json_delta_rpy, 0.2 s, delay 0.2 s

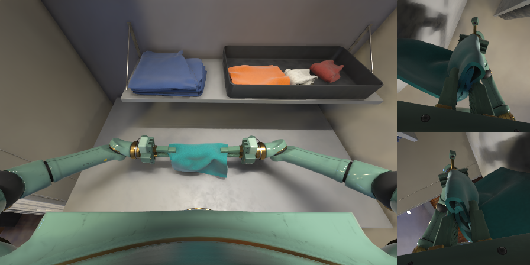R 360 -98 152, 1 99 -10, -20 -10 -97, 17. L 359 104 154, 0 -99 -11, 21 -11 97, 16. Base. Head 0 56. Camera 105 0 674, 56 0 -83, 0 -100 0

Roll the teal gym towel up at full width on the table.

{"right": {"position": {"x": 2.7, "y": 1.0, "z": 1.5}, "rotation": {"roll": 0.1, "pitch": 6.1, "yaw": -0.8}, "grip": 0.10}, "left": {"position": {"x": 2.6, "y": 0.6, "z": 1.3}, "rotation": {"roll": 0.1, "pitch": 6.1, "yaw": 1.0}, "grip": 0.09}}
